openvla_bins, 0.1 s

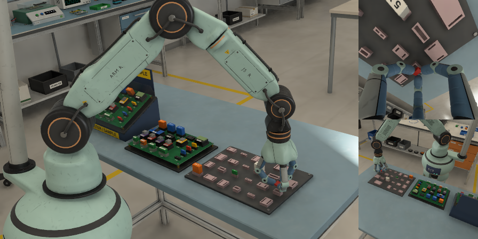R 276 183 1231, 10 90 43, 90 11 -43, 15, tips 0 -17 132, 13 7 133, -13 7 133. Base. Camera 740, -9 -90 -43

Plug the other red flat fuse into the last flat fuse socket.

128 128 128 127 127 129 0 128 128 128 128 128 128 128 128 128 128 128 128
